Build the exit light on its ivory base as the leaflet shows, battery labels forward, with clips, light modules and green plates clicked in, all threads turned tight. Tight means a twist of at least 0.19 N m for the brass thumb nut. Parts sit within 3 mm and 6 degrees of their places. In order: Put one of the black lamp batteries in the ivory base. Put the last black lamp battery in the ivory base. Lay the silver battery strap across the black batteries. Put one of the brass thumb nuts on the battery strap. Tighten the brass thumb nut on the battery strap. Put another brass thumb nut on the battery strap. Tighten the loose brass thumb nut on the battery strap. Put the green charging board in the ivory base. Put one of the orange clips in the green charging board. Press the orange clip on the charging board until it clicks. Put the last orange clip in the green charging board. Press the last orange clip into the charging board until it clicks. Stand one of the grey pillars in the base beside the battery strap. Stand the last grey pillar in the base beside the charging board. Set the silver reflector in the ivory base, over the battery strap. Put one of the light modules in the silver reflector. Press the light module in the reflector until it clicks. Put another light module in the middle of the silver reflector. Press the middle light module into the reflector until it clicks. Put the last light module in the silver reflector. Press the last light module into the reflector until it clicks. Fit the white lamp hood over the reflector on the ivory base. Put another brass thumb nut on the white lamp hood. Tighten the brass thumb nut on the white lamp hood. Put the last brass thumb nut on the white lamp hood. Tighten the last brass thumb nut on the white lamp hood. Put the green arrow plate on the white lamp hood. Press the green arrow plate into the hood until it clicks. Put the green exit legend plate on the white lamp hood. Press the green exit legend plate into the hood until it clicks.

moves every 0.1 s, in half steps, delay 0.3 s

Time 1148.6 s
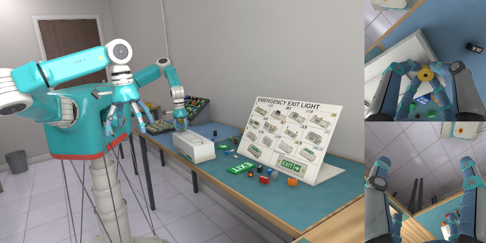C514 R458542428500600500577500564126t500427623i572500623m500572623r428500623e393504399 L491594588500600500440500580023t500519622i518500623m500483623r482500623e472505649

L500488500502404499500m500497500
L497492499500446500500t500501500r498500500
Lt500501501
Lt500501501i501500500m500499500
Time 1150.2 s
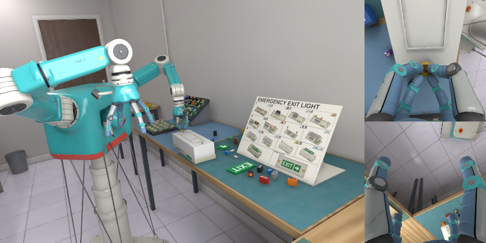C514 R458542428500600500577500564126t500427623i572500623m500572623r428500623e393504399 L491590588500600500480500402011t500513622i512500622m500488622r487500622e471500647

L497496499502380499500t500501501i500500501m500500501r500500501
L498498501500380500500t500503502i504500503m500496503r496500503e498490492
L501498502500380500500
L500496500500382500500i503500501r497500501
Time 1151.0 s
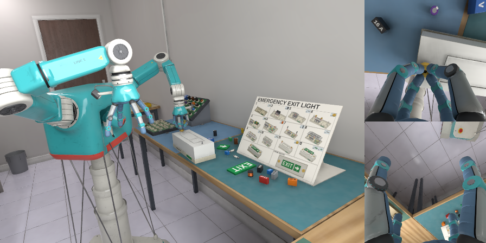C514 R458542428500600500577500564126t500427623i572500623m500572623r428500623e393504399 L491590588500600500600500490011t500513623i512500623m500488623r488500623e471497645

L500500500500380500500e501504502
L500502500500394500500
L499502503500426500500
L499502503502454499500
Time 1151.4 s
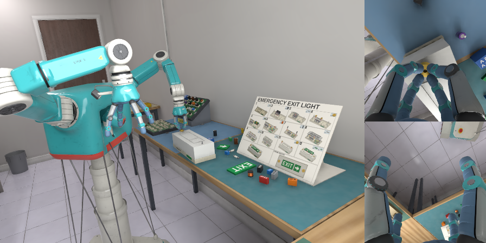C514 R458542428500600500577500564126t500427623i572500623m500572623r428500623e393504399 L491591588500600500570500572012t500513623i513500623m500488623r488500623e471494643

L498504501502464499500r499500501
L498506501500466500500m500499501
L498506501500466500500i501500501m500498501e503496492
L496508500501466502500r498500501e502470463
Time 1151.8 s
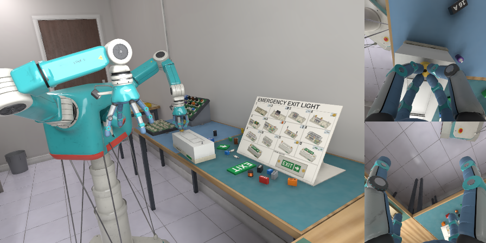C514 R458541428500600500577500564126t500427623i572500623m500572623r428500623e393504399 L491591588500600500514500599012t500513623i512500623m500488623r488500623e471494643

L498510501501494502500e500458451
L498512501500554500500e506506495
L499514503500602500500m500497502r498500502e510540529
L499514503499618503500i502500502e511552532
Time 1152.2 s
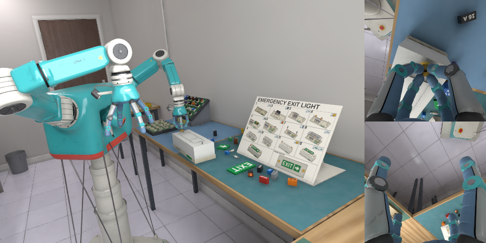C514 R458541428500600500577500564126t500427623i572500623m500572623r428500623e393504399 L491591588500600500492500600011t500513623i512500622m500488622r488500622e470491640

L500514504501620502500m500496502r497500502
L500514504500620500500t500499500i502500502
L500514504500622500500
L502514504501622502500i503500502m500495502r496500502e507516501
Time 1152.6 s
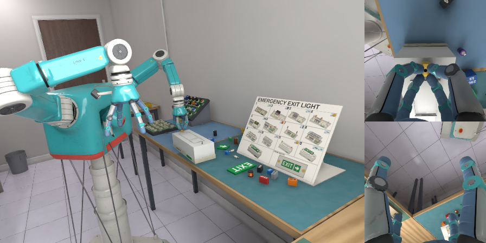C514 R458542428500600500577500564126t500427623i572500623m500572623r428500623e393504399 L491591587500600500558500581011t500513623i512500622m500489622r489500622e471496644

L502514504501622502500m500495503r496500503e506512499
L502514504500622500500e505514502
L504514503498622501500i503500503m500495503r495500503e504516505
L504516503500622500500m500494503e506516504
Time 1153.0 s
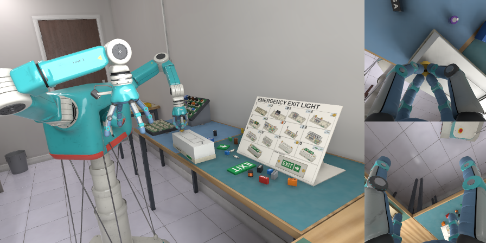C514 R458541428500600500577500564126t500427623i572500623m500572623r428500623e393504399 L491591588500600500599500517011t500513623i512500622m500489622r489500622e471498645

L503516501500622500500r494500503e506516504
L503516501498620501500i504500503e505516502
L503516501498620501500e505516502
L502516499498622501500i505500503m500494503r494500503e507516501
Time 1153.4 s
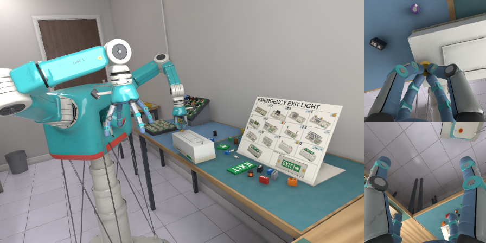C514 R457541428500600500577500564126t500427623i572500623m500572623r428500623e393504399 L490591588500600500567500425011t500513623i511500623m500488623r489500623e471499646

L502516499499622503500i506500502m500493502e507516501
L502516499499620503500e507516501
L499516498498622501500r494500503e506516499
L499516498498622501500i507500503r493500503
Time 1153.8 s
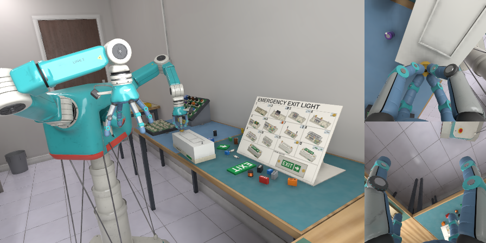C514 R458541428500600500577500564126t500427623i572500623m500572623r428500623e393504399 L491591588500600500484500401011t500513623i511500623m500488623r488500623e471501648

L500516500498620501500m500494503
L500516500499620503500i507500503
L500516500501622502500i508500503e506510499
L500516500500622500500e505508497
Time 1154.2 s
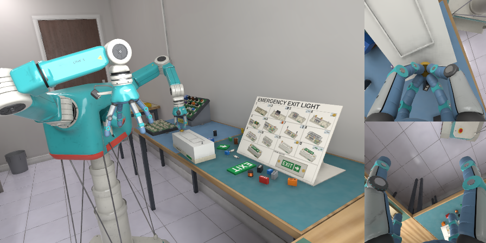C514 R458541428500600500577500564126t500427623i572500623m500572623r428500623e393504399 L491591588500600500413500450012t500512623i511500623m500487623r488500623e471503649

L498516501499622503500r493500503e504510500
L498516501499622503500i509500503e504512500
L498516501499598503500
L498516501501554502500
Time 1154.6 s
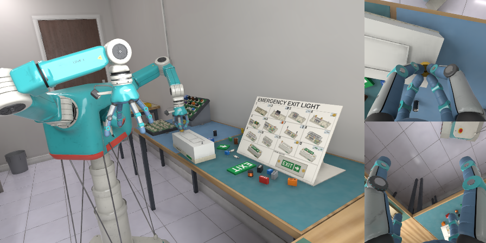C514 R458541428500600500577500564126t500427623i572500623m500572623r428500623e393504399 L491591588501600500403501525012t500512623i511500623m500487623r488500623e471503649

Li509500503
hold
hold
L499500503499452503500i508500504r492500504
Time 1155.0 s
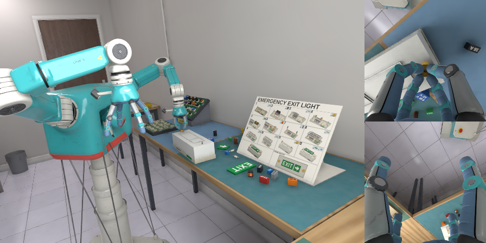C514 R458541428500600500577500564126t500427623i572500623m500572623r428500623e393504399 L491591588501600500439501579012t500512623i512500623m500487623r488500623e471504649

L500488500499402503500m500494504
L500488500501384502500i500500501m500500501r493500503e498488496
L498494501502382499500i494500498m500504498r503500498e499486494
L498498501502382499500i493500497m500505497r506500497
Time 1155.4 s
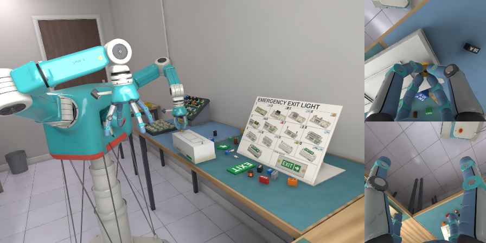C514 R458542428500600500577500564126t500427623i572500623m500572623r428500623e393504399 L491591588500600500430501571014t500512623i517500624m500485624r487500623e471504650

L498498501500382500500
L498498501500382500500e499488494
L498498501502382499500
L499496498502380499500
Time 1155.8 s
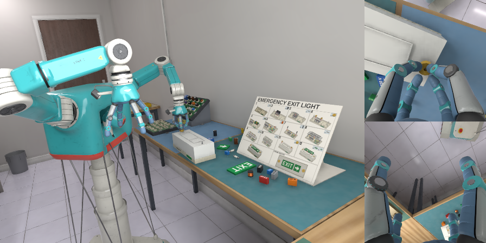C514 R458541428500600500577500564126t500427623i572500623m500572623r428500623e393504399 L491590588500600500402500480013t500512623i514500624m500486624r485500624e471502649

L500498500499380498500r501500500
L498498501499382498500e498492496
L498498501502382499500
L497498499502380499500
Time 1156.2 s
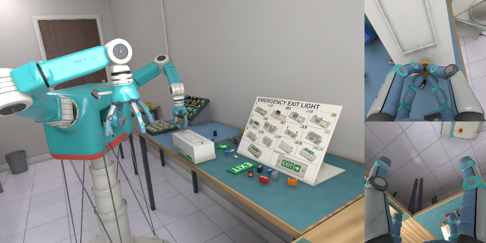C514 R458541428500600500577500564126t500427623i572500623m500572623r428500623e393504399 L491590588500600500444500417012t500512623i513500623m500487623r486500623e471500648

L500498500500380500500e499490494
L498498501500382500500
L498498501502382499500
L498498501500382500500e499488489
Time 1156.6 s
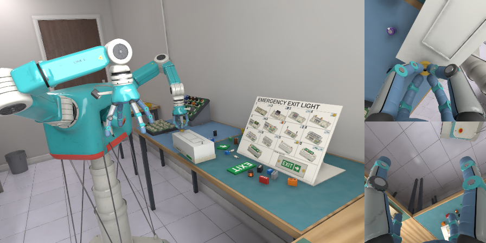C514 R458541428500600500577500564126t500427623i572500623m500572623r428500623e393504399 L491590588500600500530500405012t500512623i513500623m500487623r487500623e471499647

L500496500500382500500
L500496500502380499500
L498498501502380499500
L498498501500382500500e499488489
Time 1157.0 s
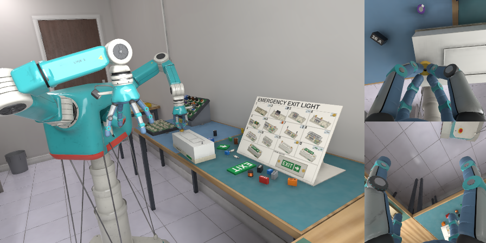C514 R458541428500600500577500564126t500427623i572500623m500572623r428500623e393504399 L491590588500600500593500463012t500512623i513500623m500487623r487500623e470497645

L498498501500382500500
L499498498502382499500e502502499
L498502501502386499500
L498502501500412500500
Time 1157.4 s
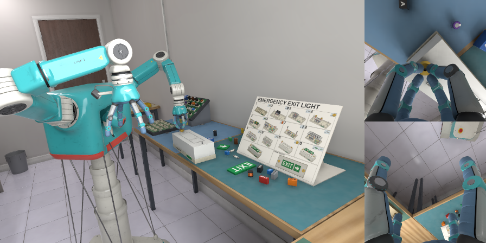C514 R458541428500600500577500564126t500427623i572500623m500572623r428500623e393504399 L491590588500600500587501549012t500512623i513500623m500487623r487500623e470494643

L498500501500440500500
L498500501500454500500
L500502500500458500500
L497504499500458500500e501472466
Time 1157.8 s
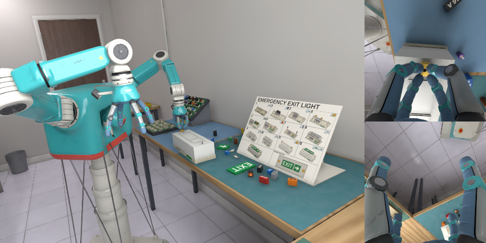C514 R458541428500600500577500564126t500427623i572500623m500572623r428500623e393504399 L491590588500600500526500597012t500512623i513500623m500487623r487500623e470494643

L497502499500494500500e499460456
L499504498500558500500e503502496
L500506500500602500500i501500501e508540530
L499506503500618500500
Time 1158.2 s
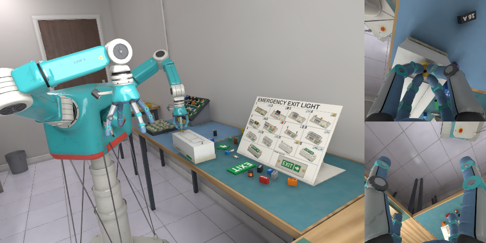C514 R458541428500600500577500564126t500427623i572500623m500572623r428500623e393504399 L491591588499600500493500600012t500512623i512500623m500487623r487500624e470491640

L499506503500622500500r501500499
L501506502498620501500i502500501
L501506502498620501500e504514507
L501506502500622500500
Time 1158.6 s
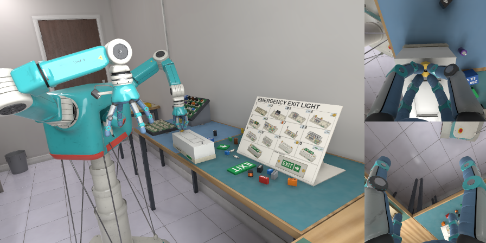C514 R458541428500600500577500564126t500427623i572500623m500572623r428500623e393504399 L491591587500600500561500580013t500513623i512500622m500487623r487500623e471495643

L501506502500622500500i502500502
L501506502498622501500e502512508
L501506502498620501500
L503506501498622501500t500501500r501500500
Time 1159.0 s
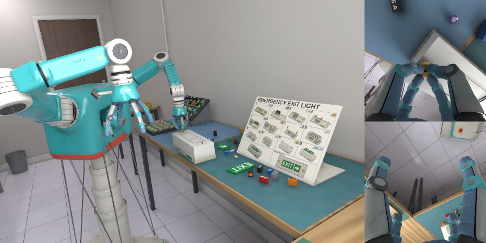C514 R458541428500600500577500564126t500427623i572500623m500572623r428500623e393504399 L491591588500600500599500514012t500512623i512500622m500487623r487500623e471497644

L502506499498622501500e504514507
L500506500498620501500i503500503
L500506500498620501500i504500503e503508501
L500506500498622501500
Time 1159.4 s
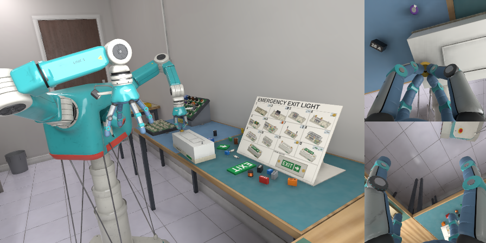C514 R458541428500600500577500564126t500427623i572500623m500572623r428500623e393504399 L491591588500600500573500432012t500512623i512500622m500487623r487500623e471499646

L499506498498620501500i505500503
L499506498498620501500i506500503
L497506499500620500500r502500499e504506498
L498506501501622502500i507500503r503500499
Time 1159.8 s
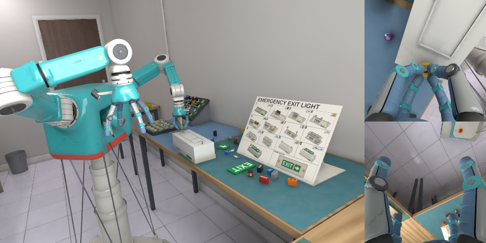C514 R458542428500600500577500564126t500427623i572500623m500572623r428500623e393504399 L491591588500600500493500400013t500513623i511500622m500487623r486500623e471500647

L498506501501622502500i507500504
L498506501499620503500i508500504
L498506501498620501500r504500499e503508501
L498506501500622500500i509500504
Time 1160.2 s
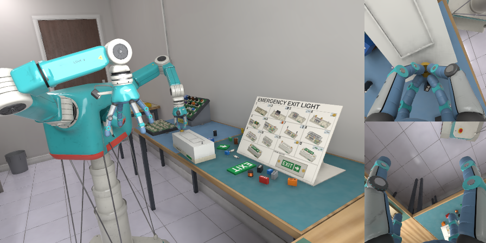C514 R458541428500600500577500564126t500427623i572500623m500572623r428500623e393504399 L491591588500600500418500443013t500513623i510500622m500487623r486500623e471502648

L498506501500622500500
L500506500501620502500i510500504
L500506500501594502500e504506498
L500506500500548500500i510500504
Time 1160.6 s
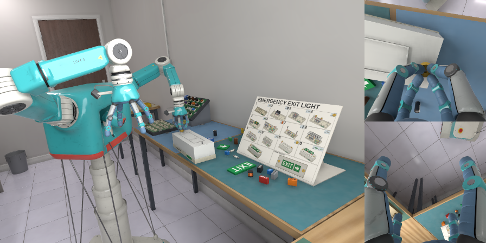C514 R458541428500600500577500564126t500427623i572500623m500572623r428500623e393504399 L491591588501600500404501528013t500513623i511500623m500487623r486500624e471503649

hold
L498506501i510500504r504500498
hold
L498500501500474500500i510500504
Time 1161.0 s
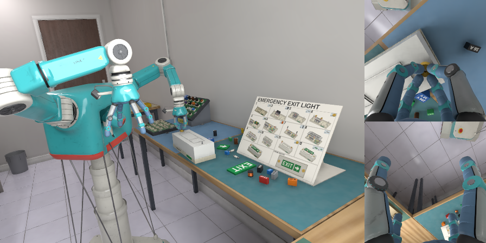C514 R458542428500600500577500564126t500427623i572500623m500572623r428500623e393504399 L491591588500600500440500580013t500513623i512500623m500487623r487500624e471504649

L497490499500426500500i511500504
L497488499500394500500i510500504e497486495
L498492501502384499500i501500500r499500500
L498496501502382499500i494500498r497500501
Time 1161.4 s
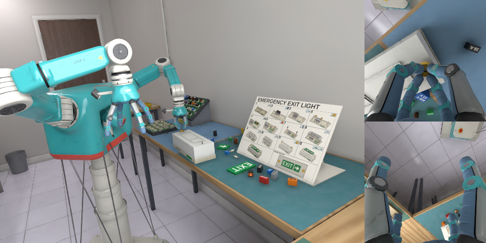C514 R458541428500600500577500564126t500427623i572500623m500572623r428500623e393504399 L491591588500600500435500576013t500513623i512500623m500487623r488500623e471504650

L498498501500382500500i492500497
L500498500500382500500e500492496
L498498501500380500500
L498498501502382499500
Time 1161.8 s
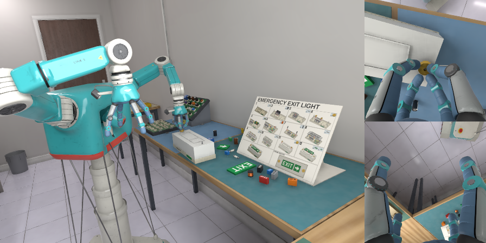C514 R458541428500600500577500564126t500427623i572500623m500572623r428500623e393504399 L491590588500600500400500491013t500513623i517500625m500487623r489500622e471502649

L498498501502382499500e500488491
L500498500500380500500
L499496498499382498500
L498498501502382499500e500492496
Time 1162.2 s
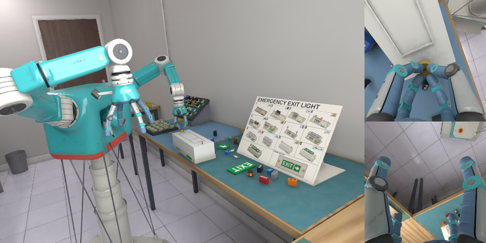C514 R458541428500600500577500564126t500427623i572500623m500572623r428500623e393504399 L491590588500600500435500424013t500513623i513500623m500487623r488500623e471501648

L498498501502382499500
L500496500500382500500e498488492
L498498501500382500500
L498498501502382499500
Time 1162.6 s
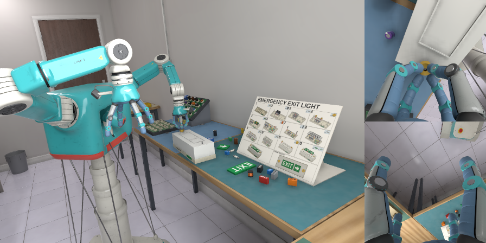C514 R458541428500600500577500564126t500427623i572500623m500572623r428500623e393504399 L491590588500600500530500405013t500513623i513500623m500487623r488500623e471499646

L497496499502380499500
L500496500502380499500e501490488
L498498501500382500500
L500498500499382498500e499488489
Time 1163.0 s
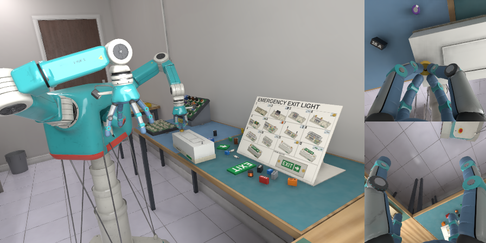C514 R458541428500600500577500564126t500427623i572500623m500572623r428500623e393504399 L491590588500600500588500453013t500513623i513500623m500487623r488500623e470497645

L498498501502382499500
L498498501502382499500e501500497
L497500499500380500500
L498502501500400500500
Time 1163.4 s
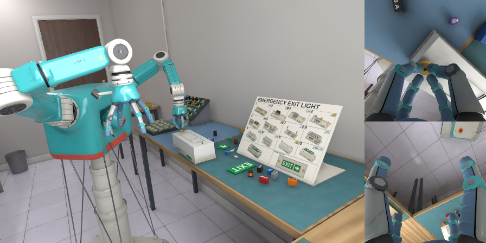C514 R458541428500600500577500564126t500427623i572500623m500572623r428500623e393504399 L491590588500600500592500539013t500513623i513500623m500487623r488500623e470495644

L500500500500432500500
L500500500500456500500
L498500501500464500500
L498500501500466500500
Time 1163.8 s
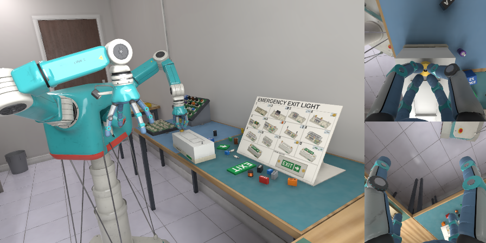C514 R458541428500600500577500564126t500427623i572500623m500572623r428500623e393504399 L491590588500600500527500596013t500513623i513500623m500487623r488500623e470494643

L497500499500466500500e500486487
L496502497500470500500e498454450
L500504500500518500500
L501506502500578500500e505522515
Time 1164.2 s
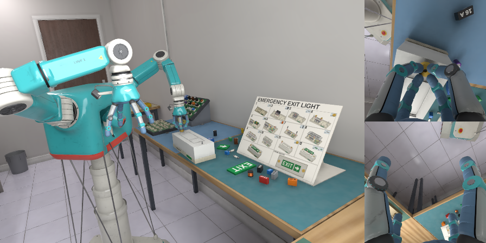C514 R458541428500600500577500564126t500427623i572500623m500572623r428500623e393504399 L491591588500600500502500600013t500513623i513500623m500487623r488500623e470494642

L499506503500610500500r499500501e509548540
L500506504500618500500t500499500
L499506503500620500500
L501506502500622500500i501500501
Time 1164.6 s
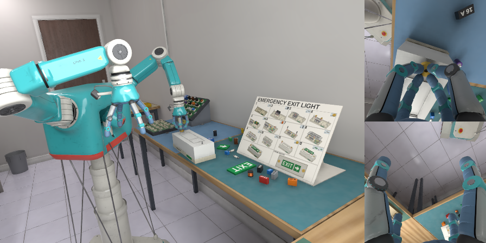C514 R458542427500600500577500564126t500427623i572500623m500572623r428500623e393504399 L491591587500600500517500599013t500514623i512500623m500487623r488500622e470491639

L501506502500622500500r498500502
L501506502498622501500i501500501r497500502
L501506502498622501500
L501506502500622500500r496500502e503512505
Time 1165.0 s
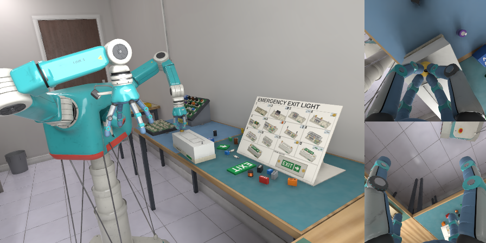C514 R458541428500600500577500564126t500427623i572500623m500572623r428500623e393504399 L490591588500600500592500540013t500513623i512500622m500487623r489500622e471497644

L503506501500622500500i501500502
L502506499498620501500i502500502r495500502e504510503
L500506500498620501500
L500506500498622501500
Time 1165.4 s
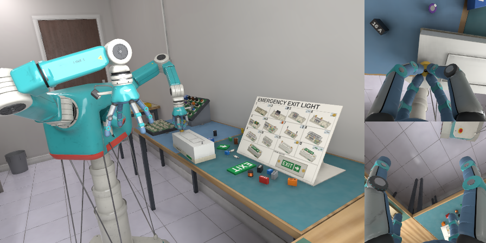C514 R458541428500600500577500564126t500427623i572500623m500572623r428500623e393504399 L490591588500600500593500464013t500513623i512500623m500487623r489500622e471499646

L499506498498622501500r495500503e504512503
L499506498498622501500i504500502r494500503
L499506498498622501500
L499506498500622500500e503510501
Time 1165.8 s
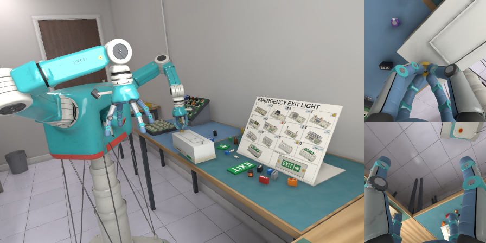C514 R458541428500600500577500564126t500427623i572500623m500572623r428500623e393504399 L491591588500600500520500402012t500513623i511500623m500487623r488500623e471501647

L498506501500622500500m500501500
L498506501501622502500i505500503r494500503
L498506501499620503500m500502500e504510500
L498508501498620501500i506500503m500502499r493500503
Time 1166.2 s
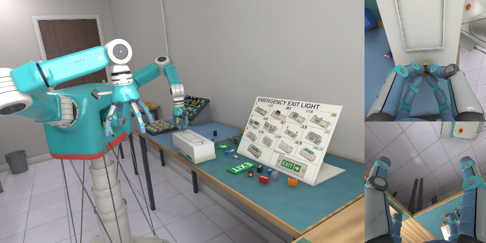C514 R458542428500600500577500564126t500427623i572500623m500572623r428500623e393504399 L491591588500600500445500416013t500513623i511500623m500486623r488500623e471502648

L498508501500622500500
L499508503500622500500i507500503m500503499e503510501
L499508503501622502500e503508501
L501508502501618502500i508500503m500503499e503506501
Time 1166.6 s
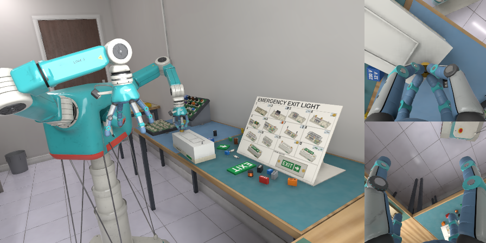C514 R458541428500600500577500564126t500427623i572500623m500572623r428500623e393504399 L491591588500600500400500490013t500513623i511500623m500486624r488500623e471503649

L501508502499582503500m500503498
L500508500500534500500i509500503
L500508500500508500500r493500503
Li509500503m500504498
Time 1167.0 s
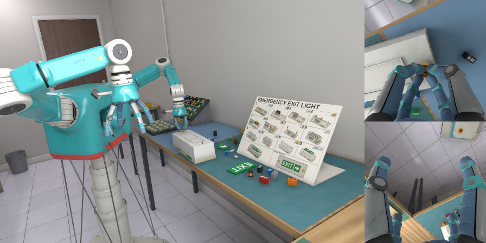C514 R458542428500600500577500564126t500427623i572500623m500572623r428500623e393504399 L491591588500600500429500571013t500513623i511500623m500486624r488500623e471504649

Lr492500503
L498506501500498500500i509500503
L498498501500464500500i509500503
L498488501500418500500
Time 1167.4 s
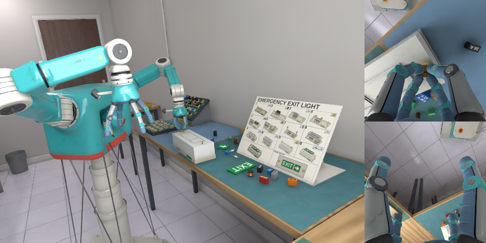C514 R458541428500600500577500564126t500427623i572500623m500572623r428500623e393504399 L491591588500600500440500580013t500513623i512500623m500486623r488500623e471505649

L499486503500392500500i501500501e496488500
L498492501500386500500i495500499m500499501r502500500e498488496
L498498501500386500500i494500498m500498501r505500498e500492496
L498498501500384500500m500498501r506500498
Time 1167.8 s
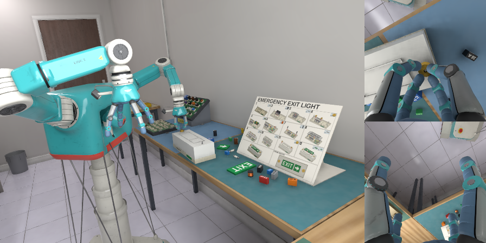C514 R458542428500600500577500564126t500427623i572500623m500572623r428500623e393504399 L491591588500600500419500559010t500513623i519500625m500489622r483500625e471504650

L498498501502384499500
L498498501502386499500e500494496
L500498500502386499500i499500500
L500496500499386498500
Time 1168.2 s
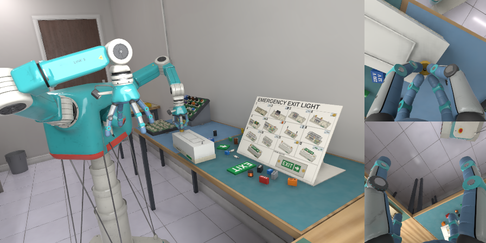C514 R458541428500600500577500564126t500427623i572500623m500572623r428500623e393504399 L491590588500600500403500477011t500513623i514500624m500488623r485500624e471502649

L498498501499386498500e499490494
L498498501500384500500
L497498499500384500500
L498498501502384499500e499490494
